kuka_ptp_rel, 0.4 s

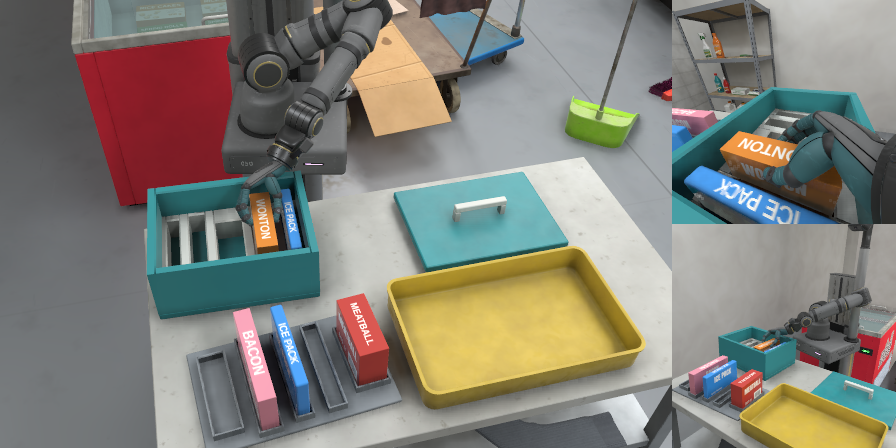R joints 74 -63 91 142 65 10 69, 460 27 117, 73 14 -67, 20 -98 2, 35, tips 12 15 105, 17 63 105, 3 63 105. Torso joints 516. Base. Camera 1433 187 1072, -71 -1 -71, -1 100 0

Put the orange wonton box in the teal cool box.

PTP_REL {A1 0.18, A2 0.35, A3 0.56, A4 0.12, A5 0.26, A6 -0.63, A7 -0.10}
GRIP(42.9)
SET_thumb({thumb_x -0.4, thumb_y -11.9, thumb_z 1.2})
SET_index({index_x 0.0, index_y 8.5, index_z 0.7})
SET_middle({middle_x -0.2, middle_y 6.7, middle_z 0.7})
